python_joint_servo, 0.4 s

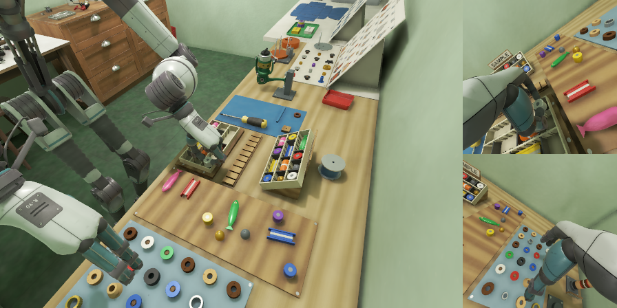R joints 26 34 3 129 30 -93 19, 583 -333 171, 0 0 -100, 100 0 0, 119, tips 21 -14 152, 30 130 154, 6 130 155. L joints 40 28 -50 121 0 -88 56, 573 35 27, 4 0 -100, -100 -2 -4, 11, tips 24 -35 133, 26 -77 136, 9 -56 78. Torso joints 494. Base. Camera 876 -366 582, -33 60 -73, 89 45 -3
right.servo_j([0.455, 0.601, 0.045, 2.258, 0.528, -1.621, 0.339])
right.gripper.move(0.119)
right.move_thumb(0.021, -0.014, 0.152)
right.move_index(0.030, 0.130, 0.154)
right.move_middle(0.006, 0.130, 0.155)
left.servo_j([0.701, 0.494, -0.874, 2.117, 0.008, -1.528, 0.982])
left.gripper.move(0.011)
left.move_thumb(0.024, -0.035, 0.133)
left.move_index(0.026, -0.077, 0.136)
left.move_middle(0.009, -0.056, 0.078)
torso.move(0.494)
base.move(0.000, 0.000, 0.000)

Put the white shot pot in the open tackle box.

left.gripper.move(0.014)
left.move_thumb(0.024, -0.033, 0.133)
left.move_index(0.026, -0.079, 0.136)
